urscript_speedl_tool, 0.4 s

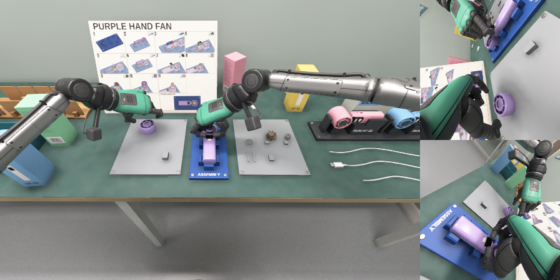R -3 410 377, -2 99 13, -100 -2 -1, 9, tips 17 30 106, 18 63 108, 7 44 65, -10 42 58, -22 41 52. L -210 405 452, -8 89 45, -97 3 -25, 41, tips 15 -9 117, 15 -85 118, 7 -43 74, -10 -40 66, -22 -39 59. Base. Head 0 39. Camera 450, 0 75 66, 100 0 0

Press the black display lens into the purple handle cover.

speedl(in_tool([-0.002, 0.001, -0.016, 0.00, 0.00, 0.00]), a=5) # right
rq_move(229) # right
set_thumb([0.001, -0.008, 0.002]) # right
set_index([0.000, 0.015, 0.003]) # right
set_middle([0.000, 0.000, 0.000]) # right
set_ring([0.000, 0.000, 0.000]) # right
set_little([0.000, 0.000, 0.000]) # right
speedl(in_tool([0.000, 0.000, 0.000, 0.00, 0.00, 0.00]), a=5) # left
rq_move(145) # left
set_thumb([0.000, 0.000, 0.000]) # left
set_index([0.000, 0.000, 0.000]) # left
set_middle([0.000, 0.000, 0.000]) # left
set_ring([0.000, 0.000, 0.000]) # left
set_little([0.000, 0.000, 0.000]) # left
set_base([0.000, 0.000, 0.000])
set_head([0.00, 0.00])
